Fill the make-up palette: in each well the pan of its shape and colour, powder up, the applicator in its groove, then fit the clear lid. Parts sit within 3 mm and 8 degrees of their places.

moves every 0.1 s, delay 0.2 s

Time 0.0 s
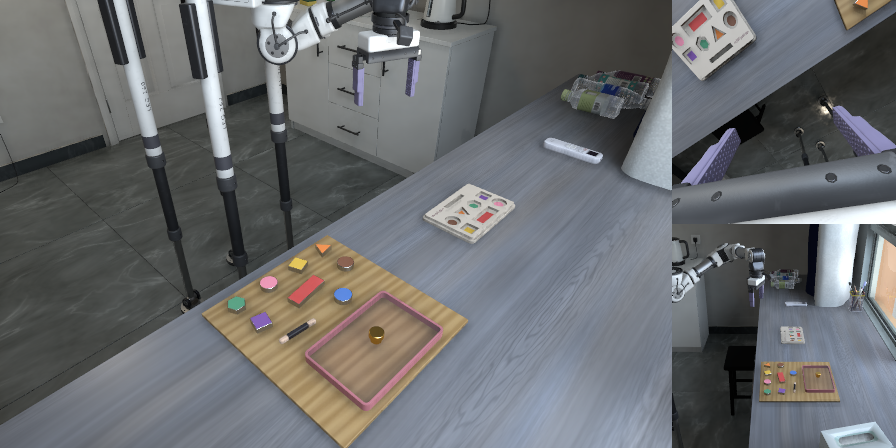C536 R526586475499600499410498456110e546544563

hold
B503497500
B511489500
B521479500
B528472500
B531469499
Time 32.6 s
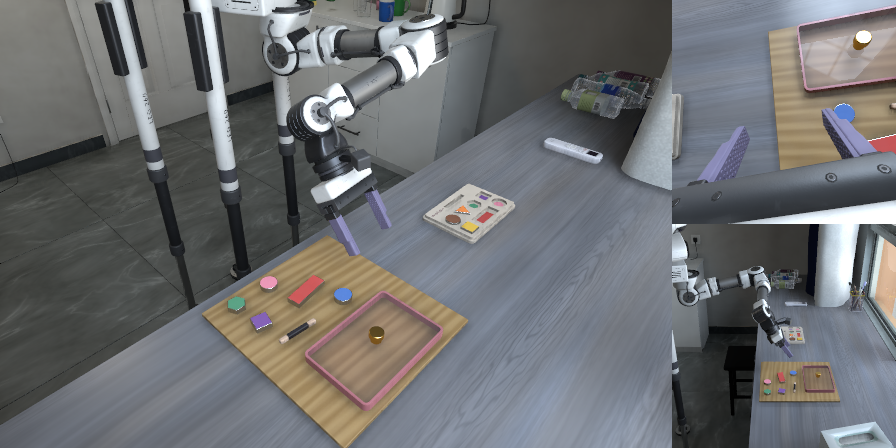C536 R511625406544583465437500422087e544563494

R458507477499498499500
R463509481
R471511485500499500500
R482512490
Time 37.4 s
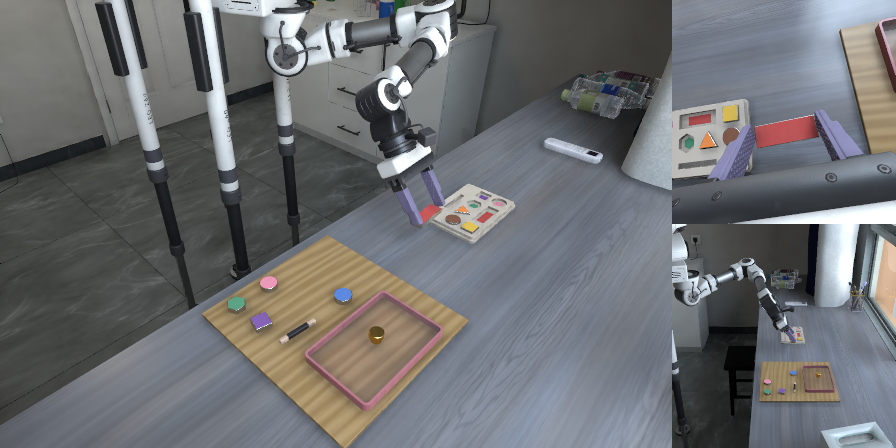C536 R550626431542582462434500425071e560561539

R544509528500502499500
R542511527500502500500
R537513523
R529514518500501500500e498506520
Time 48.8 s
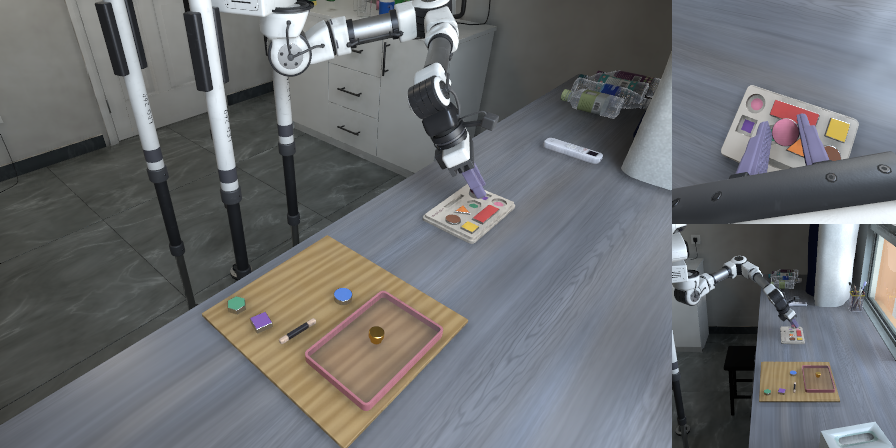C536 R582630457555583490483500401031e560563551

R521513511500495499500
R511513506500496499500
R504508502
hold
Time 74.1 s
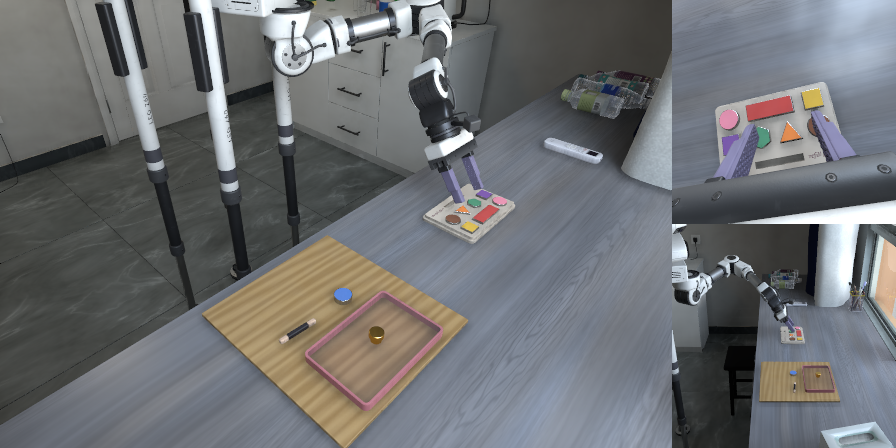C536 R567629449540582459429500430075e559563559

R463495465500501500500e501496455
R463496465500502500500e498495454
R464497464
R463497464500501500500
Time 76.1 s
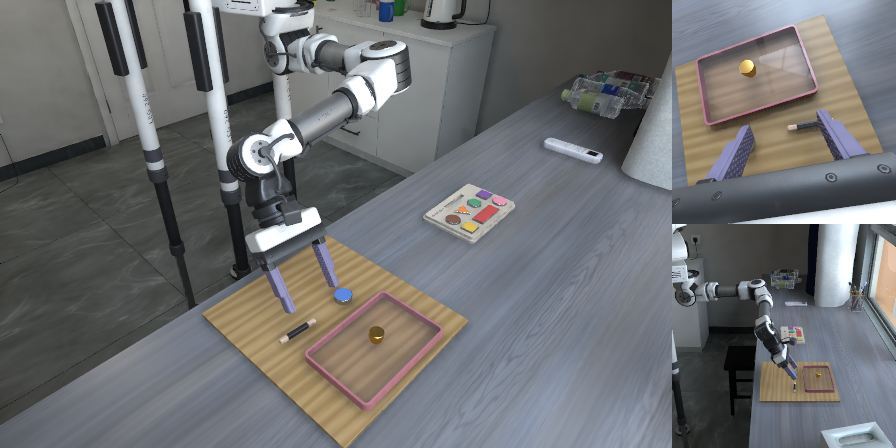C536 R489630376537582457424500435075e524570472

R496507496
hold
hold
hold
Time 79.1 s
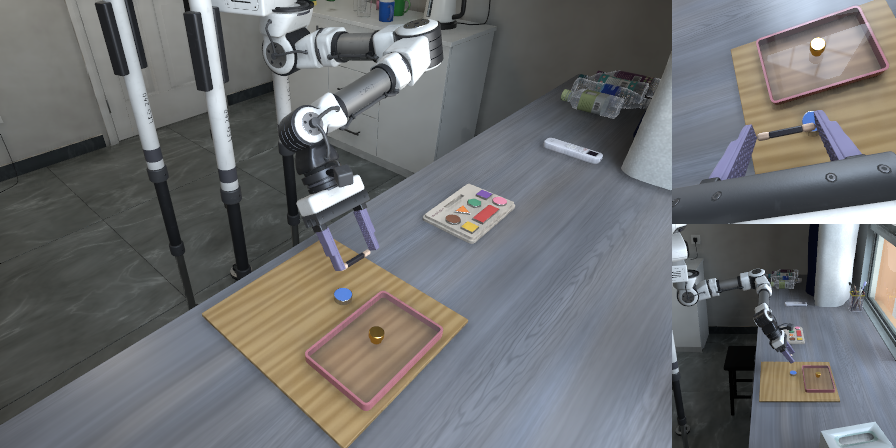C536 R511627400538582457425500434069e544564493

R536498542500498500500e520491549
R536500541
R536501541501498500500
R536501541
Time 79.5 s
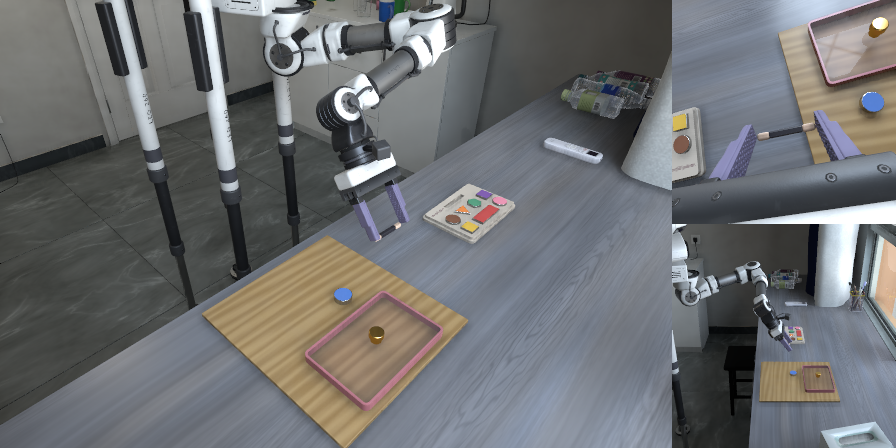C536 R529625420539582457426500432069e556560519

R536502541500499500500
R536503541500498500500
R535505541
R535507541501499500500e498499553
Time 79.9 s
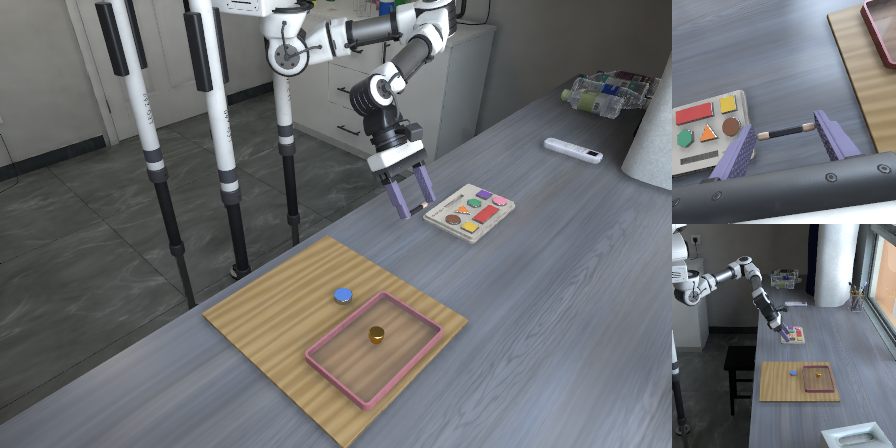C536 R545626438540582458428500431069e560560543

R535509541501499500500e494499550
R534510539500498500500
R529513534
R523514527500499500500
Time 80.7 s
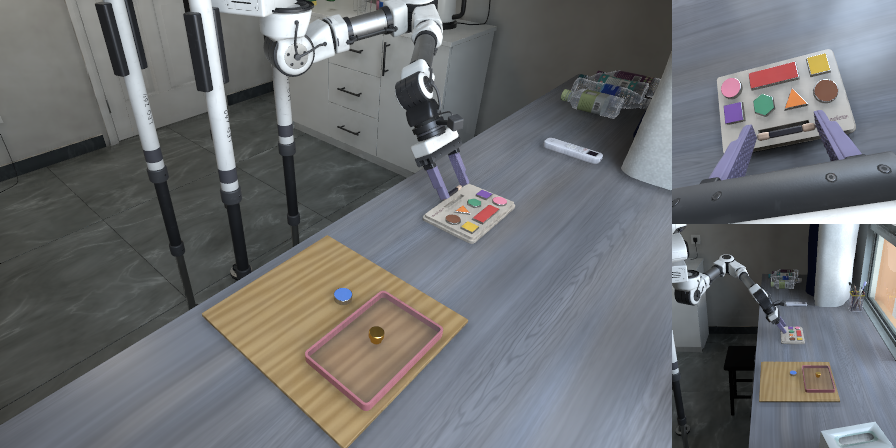C536 R567635463541582460430500429069e556564574

hold
hold
R500501499
R501503498
R503504497
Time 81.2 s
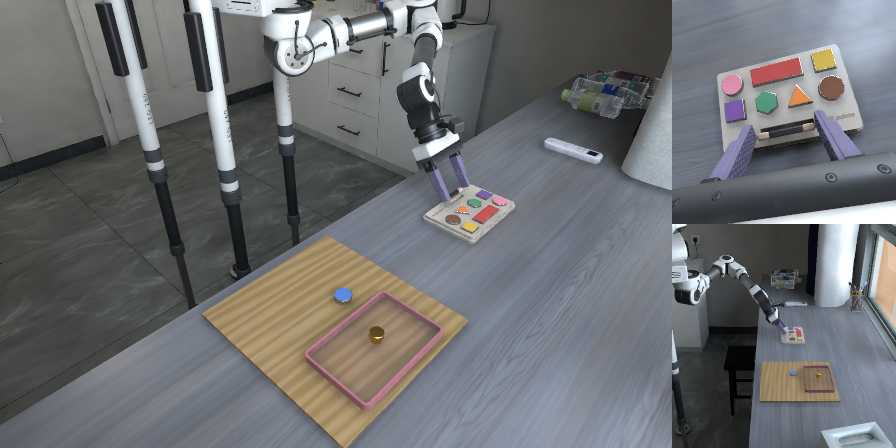C536 R567636464541582460430500429069e556565575

R503503496
R501503498
R500503500
R500503500
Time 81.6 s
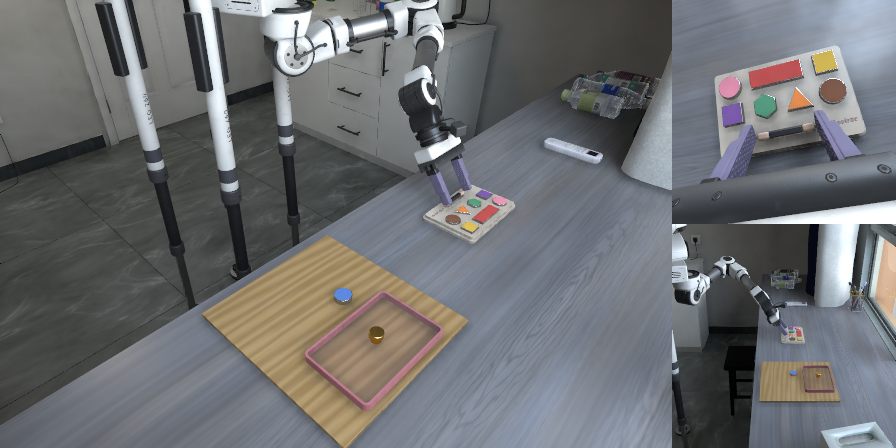C536 R568638463541582460430500429069e557566573

R500503500
hold
R501502500
hold
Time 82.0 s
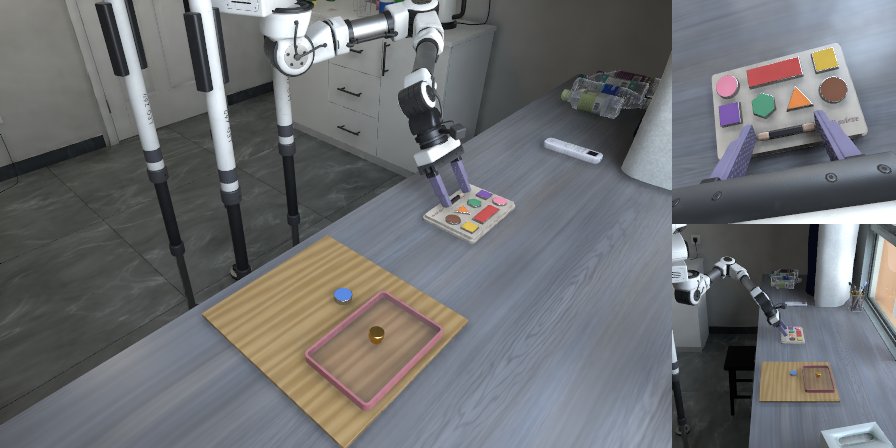C536 R568639463541582460430500429069e557567573

R500501500
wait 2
R500500500500500500510
R500500500500500500505
hold
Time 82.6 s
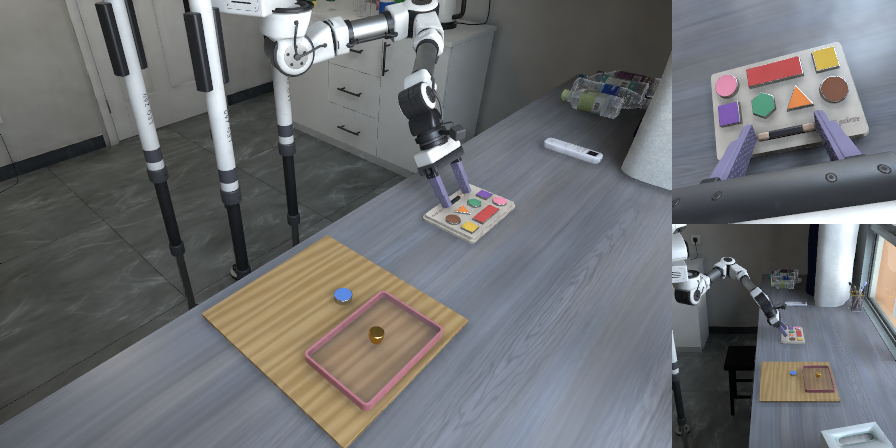C536 R568639463541582460430500429069e557567573

hold
hold
hold
hold
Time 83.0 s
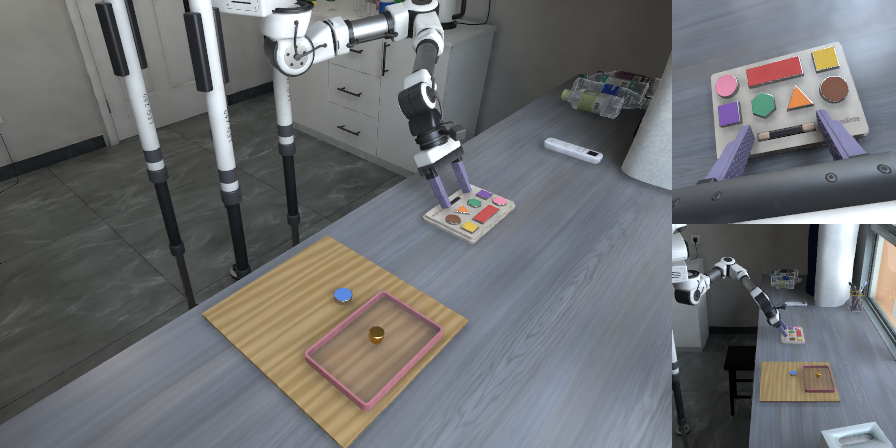C536 R568639463541582460430500429074e557567573

hold
R498493497
R496485493e500488493
R491481484500501500500e502485484
R486481474500502500500
R481482464500503500500
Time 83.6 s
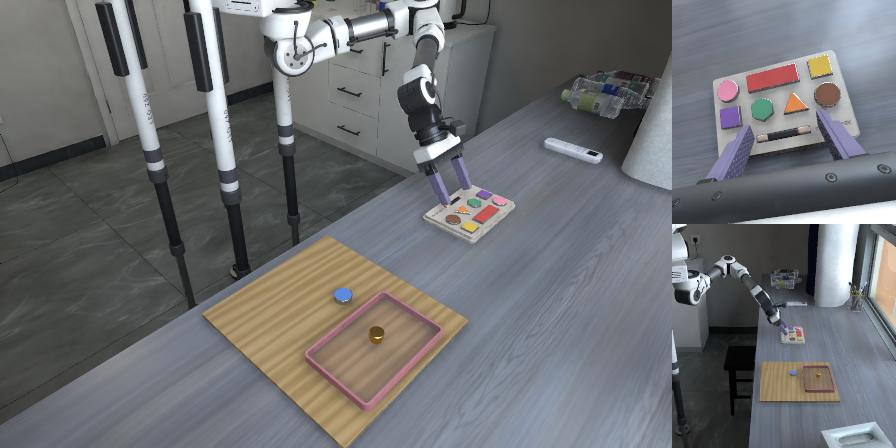C536 R567635461541582460430500429074e557565572

R478484457500503500500
R476486454500503500500
R475488453499503500500
R474490453499503499500
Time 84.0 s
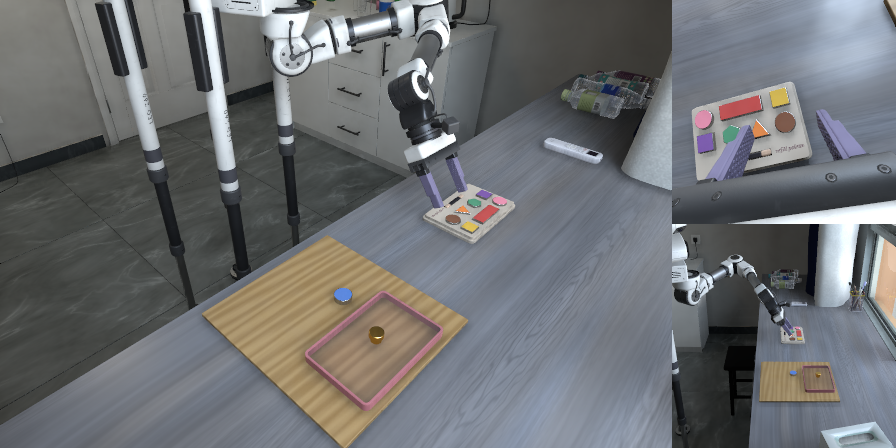C536 R557627442539582458427500432074e560561552

R474492453499503499500e496496449
R474493453499503500500
R475493453499503500500
R475495452500503500500
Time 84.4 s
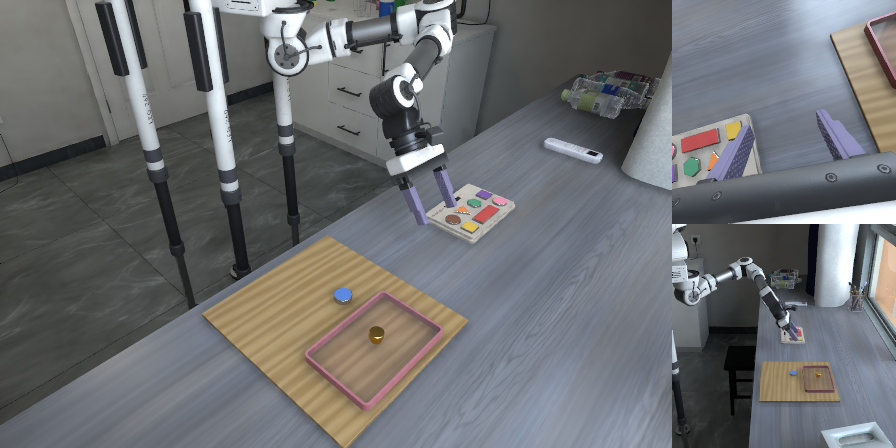C536 R547624424538581456424500435074e559560535

R474496452500503500500
R474497452499503500500
R474498453499503499500
R474500453499503499500
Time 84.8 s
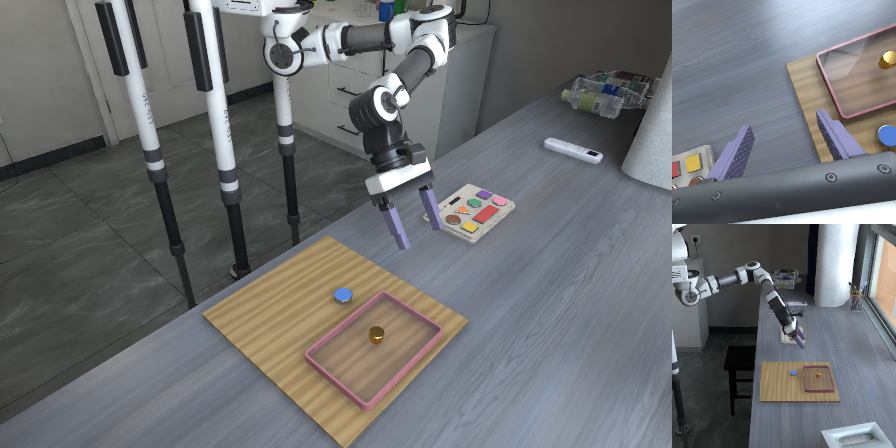C536 R534622400536581454421500439074e552562509

R475501452499503500500
R475503453499503500500
R476505455499503500500
R479508460499503500500
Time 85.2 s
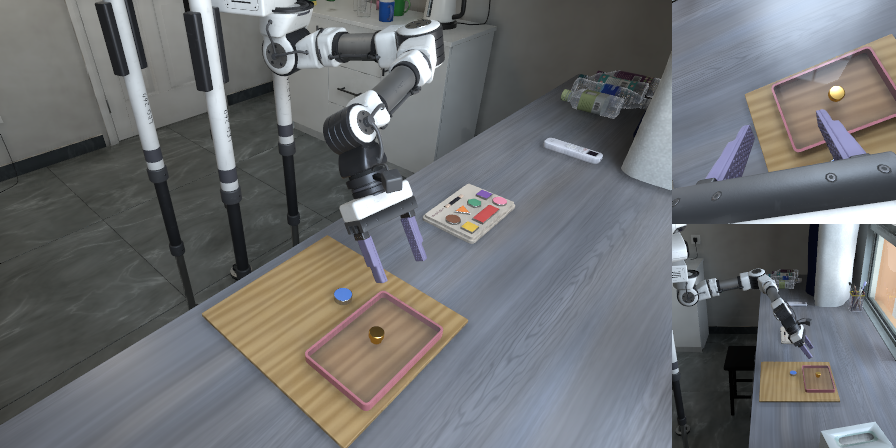C536 R525622382534581453419500442074e545564494

R483509468
R489511479499502500500
R494511488
R498508495
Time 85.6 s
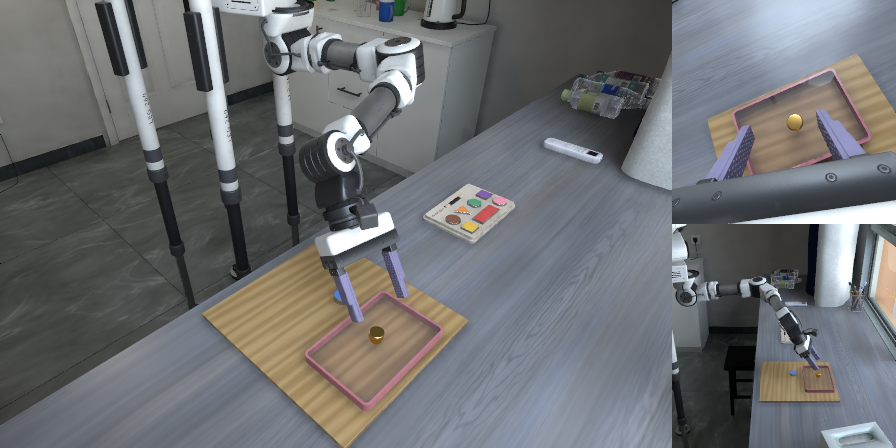C536 R515626366532581451417500445074e531570478

R500503498
hold
hold
R501505500500500499470
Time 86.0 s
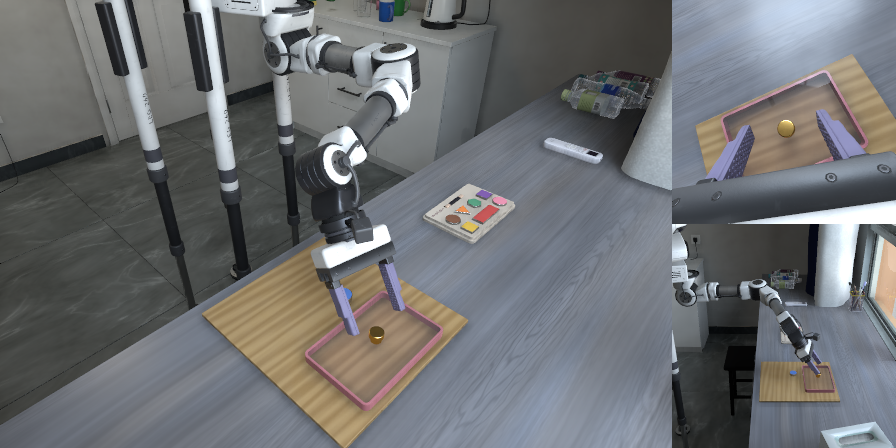C536 R515628364532581450416500445074e530571477

R502510499
R501514498
R501515499
R500514499
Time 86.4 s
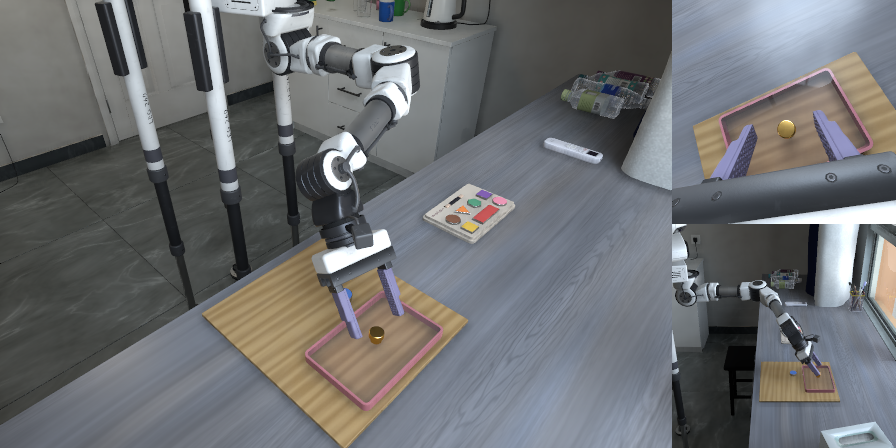C536 R515631364533580450416501445060e530572477

R500511500
hold
hold
R500500500
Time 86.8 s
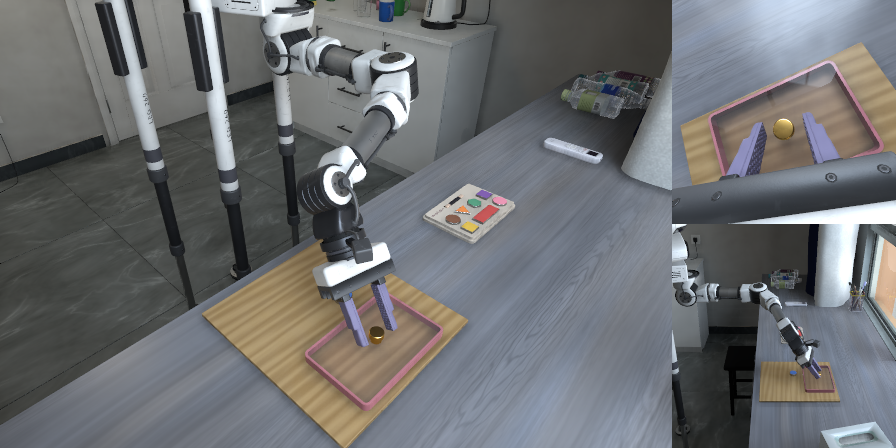C536 R515637364533580450416501445044e530576476

hold
R500500500500500500472
hold
hold
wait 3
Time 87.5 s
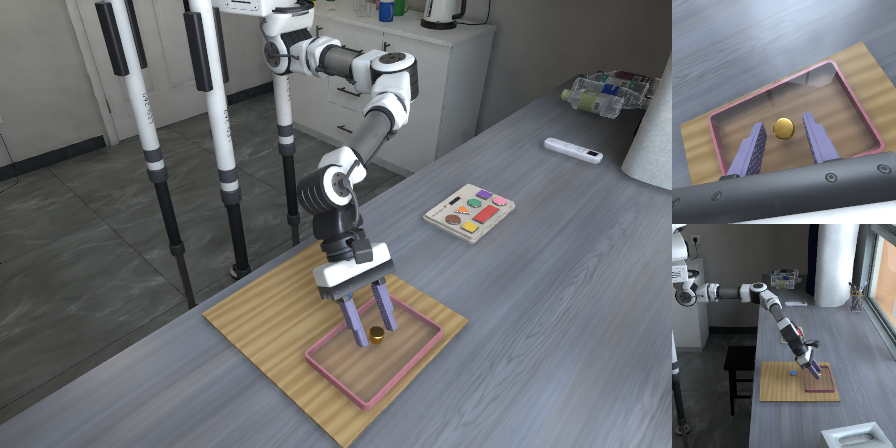C536 R515637364533580450416500445030e530576477

hold
hold
R500500500500500500492
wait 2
R502493502
R504485506
R509479515
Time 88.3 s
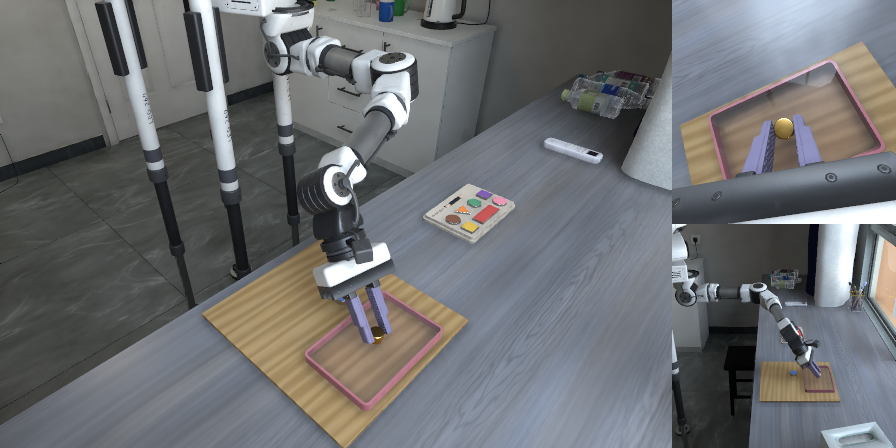C536 R515636364533580450416500445023e530575477

R515479524
R522480533e526481530
R526482540
R528486544
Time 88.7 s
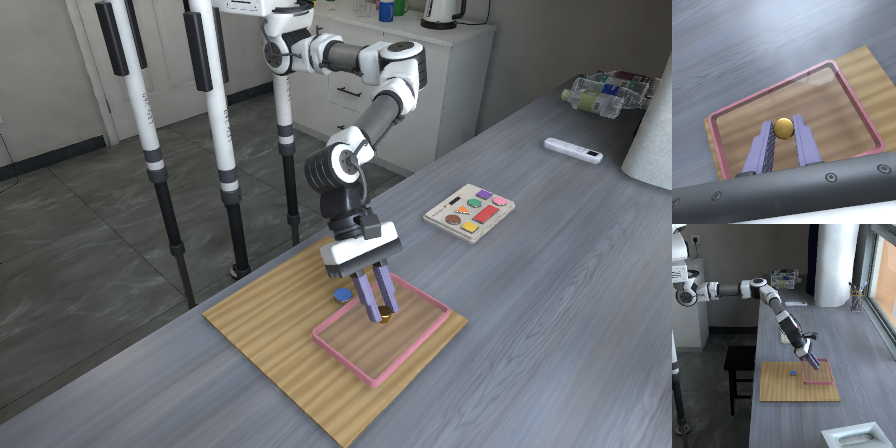C536 R520628372533580450416500445023e539569486

R529490545
R530492546
R530494546
R530496546
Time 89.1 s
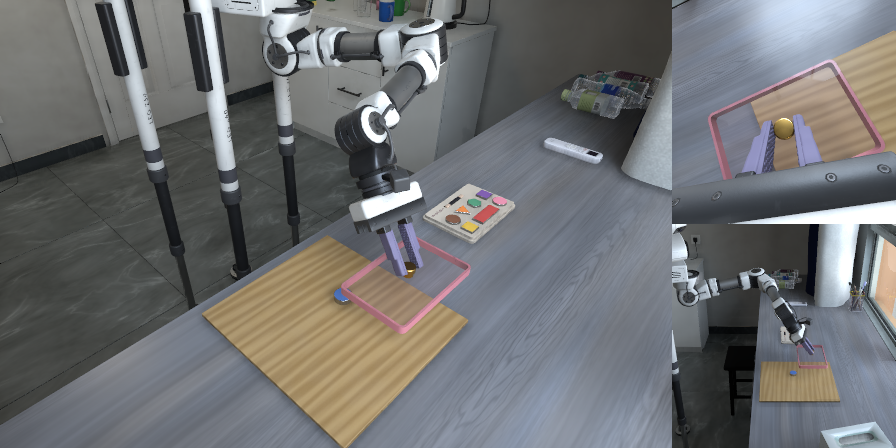C536 R532622391533580450416500445023e551563505

R529497546
R529498546501500500500e512493550
R530500546e509494551
R530501546e506497551
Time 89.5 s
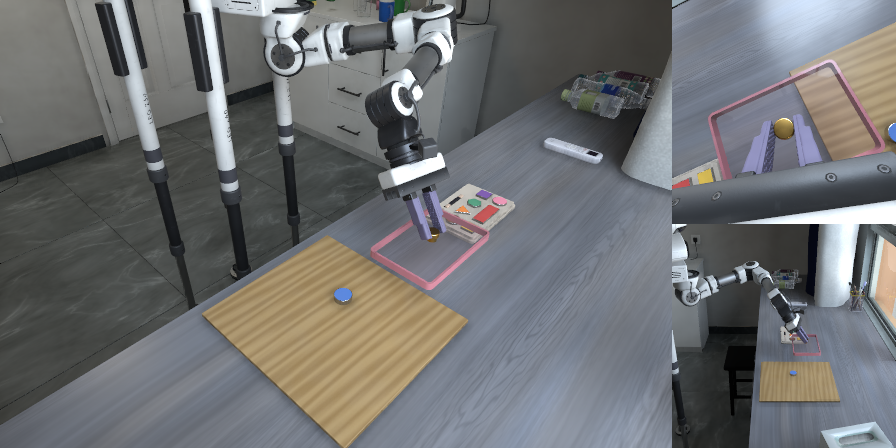C536 R545620410533580450416500445023e558561527

R529502546e503499551
R529504546
R529506545
R528509544
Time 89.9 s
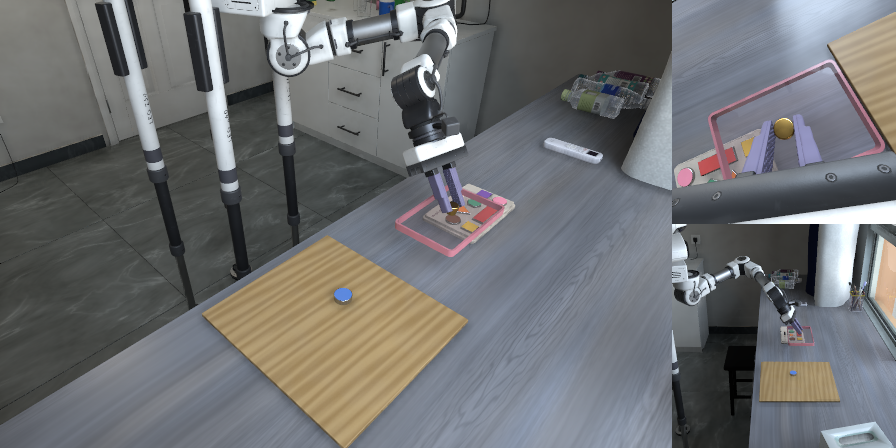C536 R557620428533580450416500445023e560560544

R527511542
R523514537
R518517529e493505528
R512517518e496506515
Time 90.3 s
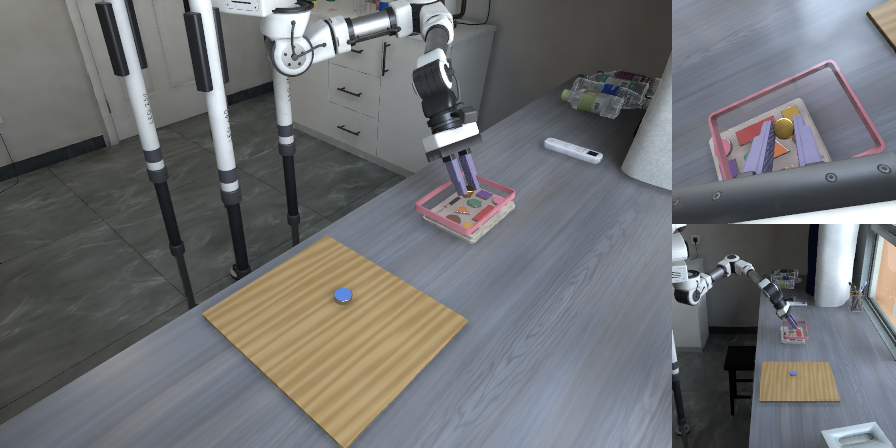C536 R569624447533580450416500445023e558563566

R506514509
R502509503
hold
R500500500
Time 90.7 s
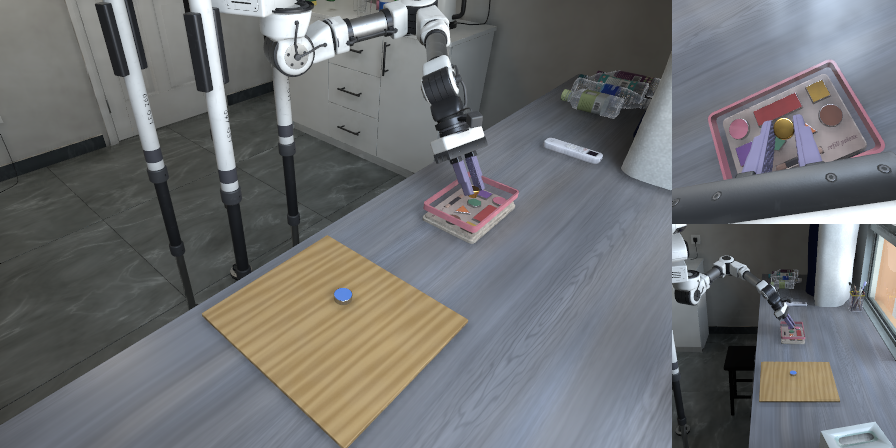C536 R575631456533580450416500445023e556566575

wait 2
R501502500
R501504500500500501500
R500505500
R500505500
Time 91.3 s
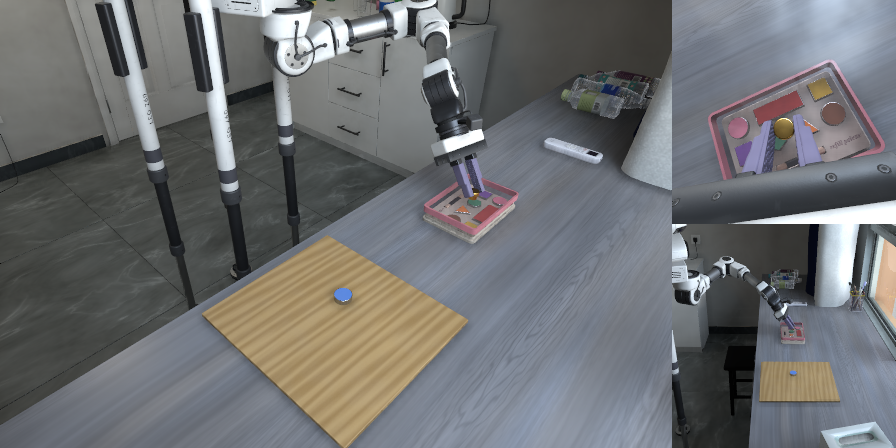C536 R575632456533580450416500445023e556567575

R500504500
R500504500
R500504500
R500505500
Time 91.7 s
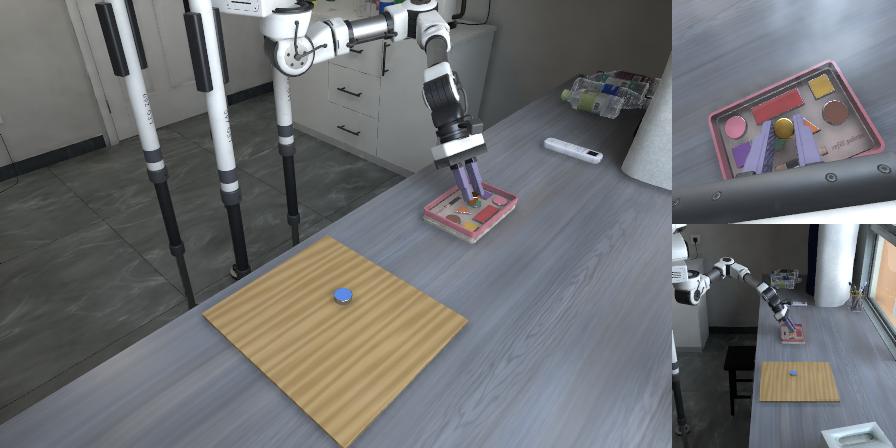C536 R575634456532581450416500445023e557568574

R500504500
R500502500
hold
hold
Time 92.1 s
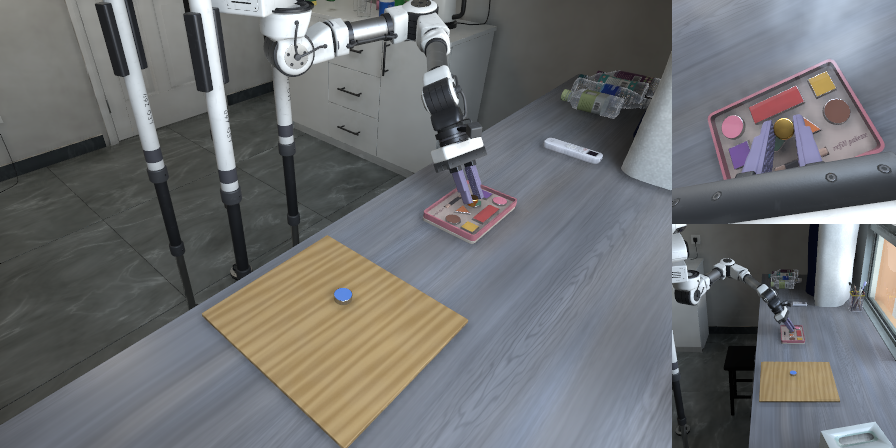C536 R575636456532580450416500445023e557569574

R500502500500500500522
hold
hold
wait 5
R500495500
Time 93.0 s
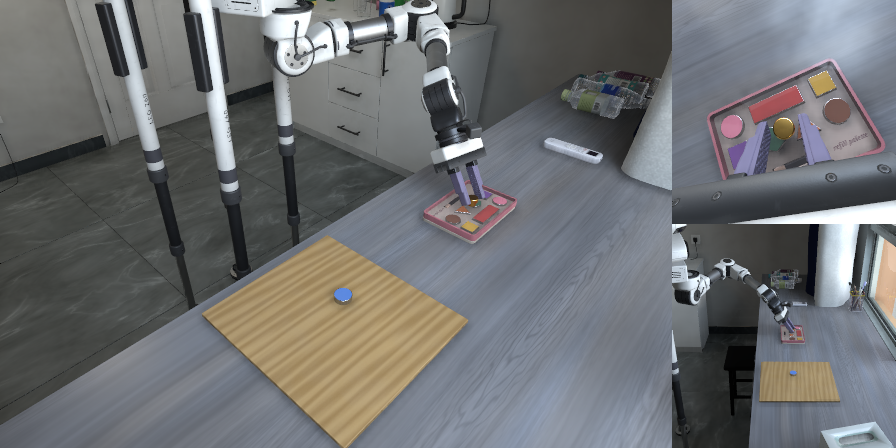C536 R575636456532580450416500445041e557570574

R499488501
R497478504
R495469508
R493466511
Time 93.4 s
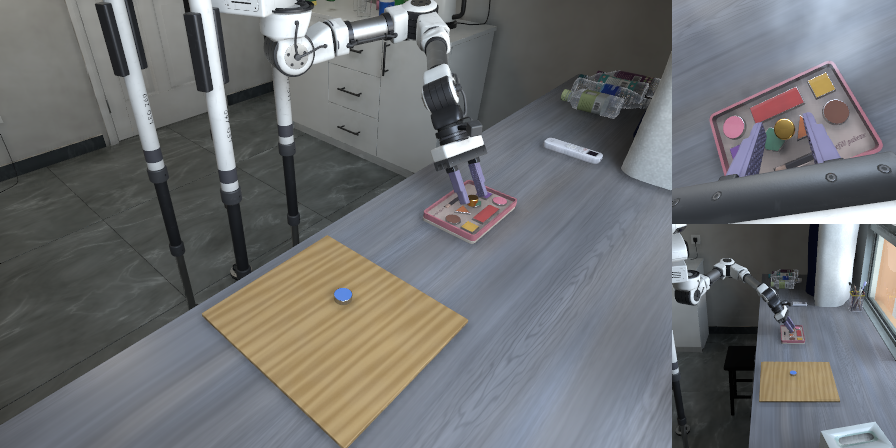C536 R575633456532580450416500445045e556567575

R491467513501500500500
R492472513e489478513
R493479510
R496488506
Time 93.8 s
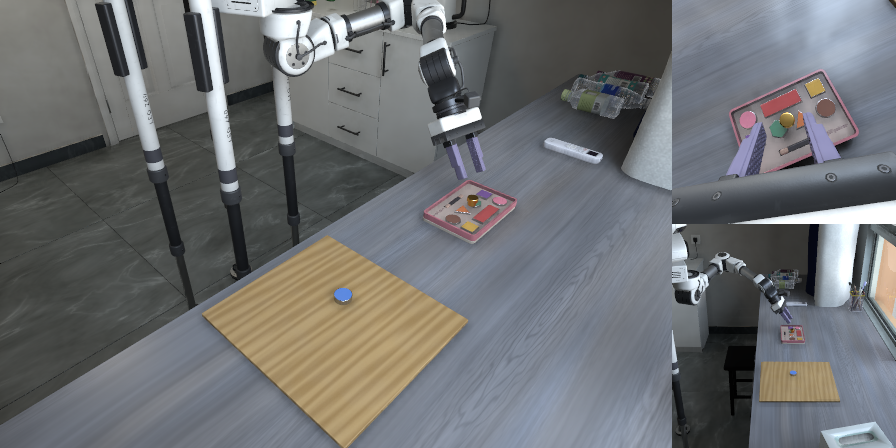C536 R572620461533581450416500445045e553560580

hold
R500499500
R500500500
R500500500
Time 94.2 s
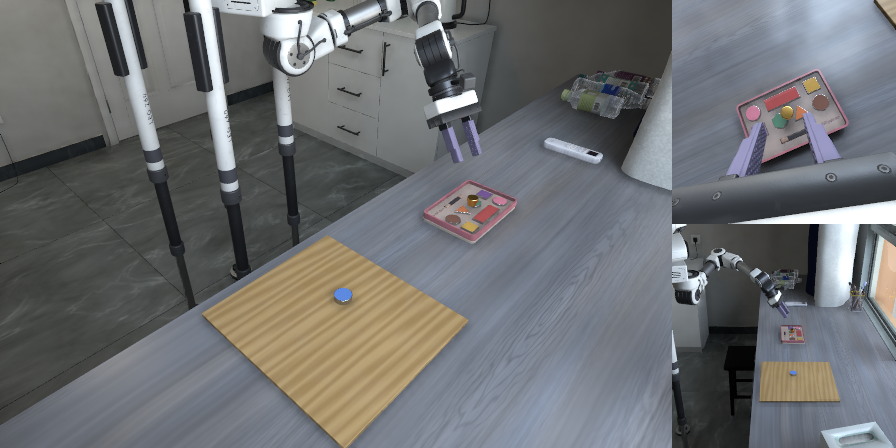C536 R570614464532581451416500445045e550555583

hold
hold
hold
hold
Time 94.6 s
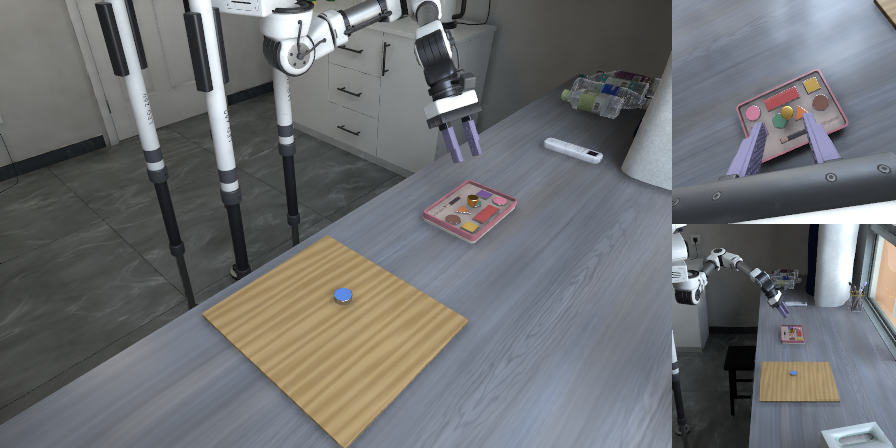C536 R570614464532581451416500445045e550555583

hold
hold
hold
hold
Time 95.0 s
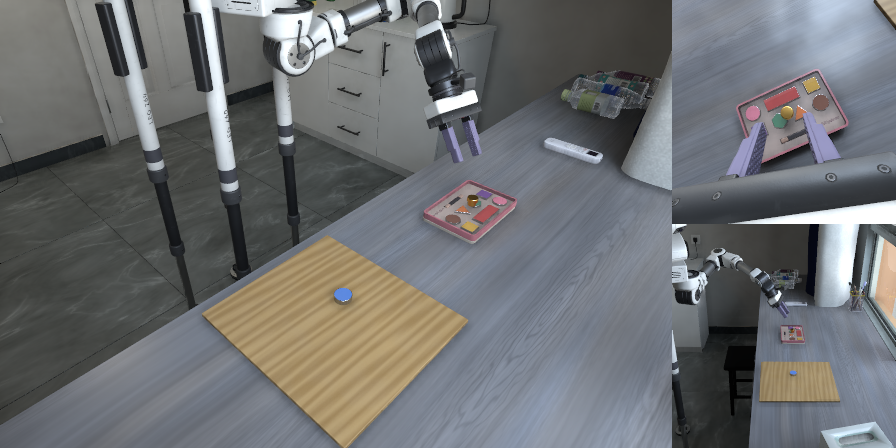C536 R570614463532581451416500445045e550555583

done
